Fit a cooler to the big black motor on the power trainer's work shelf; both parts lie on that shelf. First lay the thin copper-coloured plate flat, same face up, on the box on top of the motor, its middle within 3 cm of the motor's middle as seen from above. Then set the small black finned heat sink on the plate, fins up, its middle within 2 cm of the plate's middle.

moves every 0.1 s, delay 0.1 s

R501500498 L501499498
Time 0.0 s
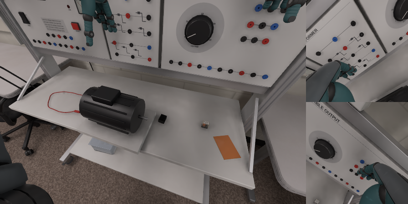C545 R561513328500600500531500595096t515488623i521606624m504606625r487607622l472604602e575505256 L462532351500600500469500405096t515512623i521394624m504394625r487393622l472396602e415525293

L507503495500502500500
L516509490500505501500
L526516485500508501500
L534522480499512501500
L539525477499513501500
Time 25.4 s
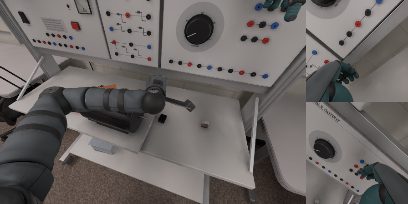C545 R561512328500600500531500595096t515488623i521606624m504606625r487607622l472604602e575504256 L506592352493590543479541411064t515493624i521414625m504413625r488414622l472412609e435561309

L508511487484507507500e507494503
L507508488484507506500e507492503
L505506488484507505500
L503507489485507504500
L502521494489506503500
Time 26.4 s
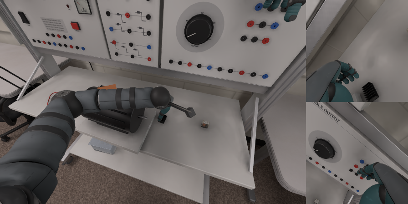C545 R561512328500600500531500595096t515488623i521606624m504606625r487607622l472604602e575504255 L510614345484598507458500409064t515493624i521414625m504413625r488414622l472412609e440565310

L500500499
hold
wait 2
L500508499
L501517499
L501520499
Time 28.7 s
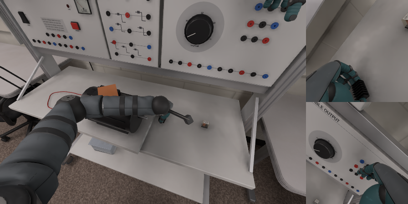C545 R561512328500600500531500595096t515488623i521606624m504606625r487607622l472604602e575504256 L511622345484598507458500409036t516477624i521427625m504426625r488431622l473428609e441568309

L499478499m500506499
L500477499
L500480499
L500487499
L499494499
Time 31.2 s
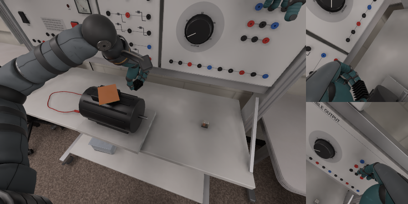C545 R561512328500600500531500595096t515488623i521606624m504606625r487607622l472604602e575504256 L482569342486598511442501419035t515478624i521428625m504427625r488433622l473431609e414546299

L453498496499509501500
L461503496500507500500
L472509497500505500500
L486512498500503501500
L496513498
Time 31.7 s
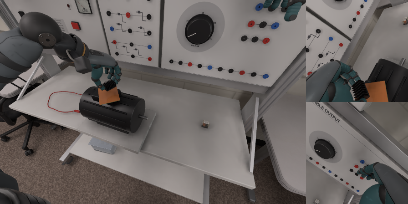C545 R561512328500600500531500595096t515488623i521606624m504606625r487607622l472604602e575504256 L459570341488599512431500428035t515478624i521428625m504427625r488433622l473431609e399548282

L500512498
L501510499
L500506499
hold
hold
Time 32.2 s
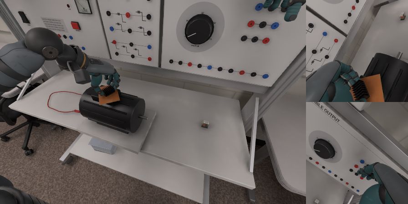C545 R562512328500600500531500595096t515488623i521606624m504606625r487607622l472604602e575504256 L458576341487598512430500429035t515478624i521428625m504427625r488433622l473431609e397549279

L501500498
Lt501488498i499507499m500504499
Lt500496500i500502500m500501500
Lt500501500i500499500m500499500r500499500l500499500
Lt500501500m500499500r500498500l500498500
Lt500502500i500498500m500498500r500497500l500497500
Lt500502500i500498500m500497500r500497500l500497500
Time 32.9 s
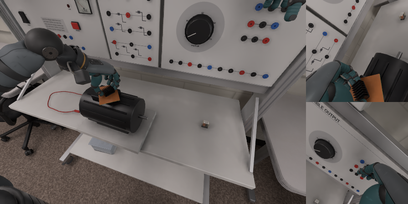C545 R562512328500600500531500595096t515488623i521606624m504606625r487607622l472604602e575504256 L458576340487598512430500429039t515480624i521426625m504426625r488431622l473430609e397549279

Lt500506500i500495500m500494500r500493500l500493500
Lt500508500i500493500m500493500r500487500l501490500
Li500494500r500489500
Ll500494500
Ll499496500
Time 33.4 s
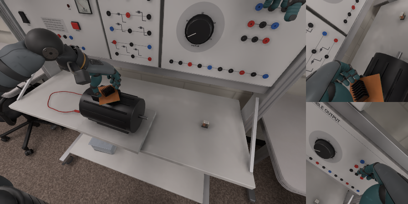C545 R561512328500600500531500595096t515488623i521606624m504606625r487607622l472604602e575504256 L458576340487598512430500429055t515488624i521419625m504418625r488418622l473419609e397549279

hold
L501497499
L500488498
L499477496
L493467490
L486462482
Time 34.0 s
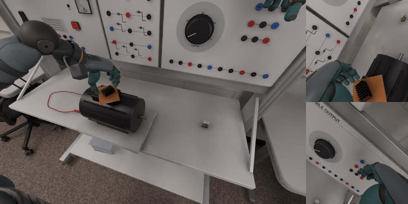C545 R562512328500600500531500595096t515488623i521606624m504606625r487607622l472604602e575504256 L457569339487598512430500429056t515489624i521418625m504418625r488417622l472416609e398548280

L480464475
L477469472
L480475476
L486482482
L493491490
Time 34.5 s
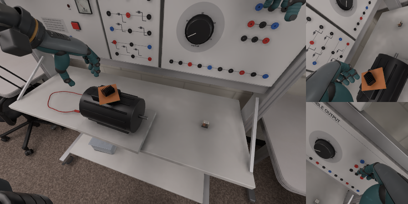C545 R562512328500600500531500595096t515488623i521606624m504606625r487607622l472604602e575504256 L447553329487598513430500429056t515489624i521418625m504418625r488417622l472416609e395546275

L498497496
hold
hold
hold
hold
L502499498
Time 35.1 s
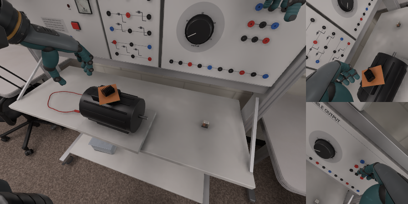C545 R562512329500600500531500595096t515488623i521606624m504606625r487607622l472604602e575504256 L445551326487598512430500429056t515489624i521418625m504418625r488417622l472416609e395546274

hold
hold
hold
hold
hold
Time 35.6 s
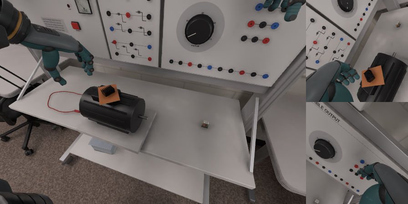C545 R562512329500600500531500595096t515488623i521606624m504606625r487607622l472604602e575504256 L445551326487598512430500429056t515489624i521418625m504418625r488417622l472416609e395546274

hold
hold
hold
hold
hold
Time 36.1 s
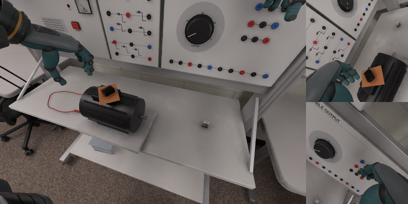C545 R562512329500600500531500595096t515488623i521606624m504606625r487607622l472604602e575504256 L445551326487598512430500429056t515489624i521418625m504418625r488417622l472416609e395546274

done
